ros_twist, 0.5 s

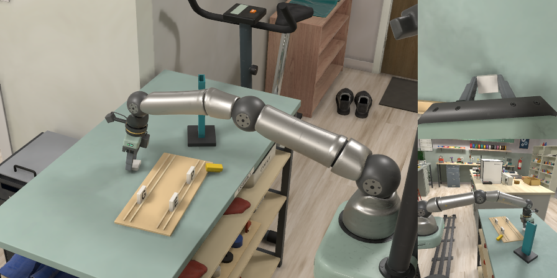R 807 -1 23, 17 5 -98, 29 -96 1, 44. Base. Camera -132 1418 1192, 36 -76 -54, -90 -43 1

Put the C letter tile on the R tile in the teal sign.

twist: {linear: {x: -0.034, y: -0.009, z: 0.111}, angular: {x: -0.19, y: -0.18, z: -0.21}}
gripper: {position: 0.037}
cmd_vel: {linear: {x: 0.000, y: 0.000}, angular: {z: 0.000}}
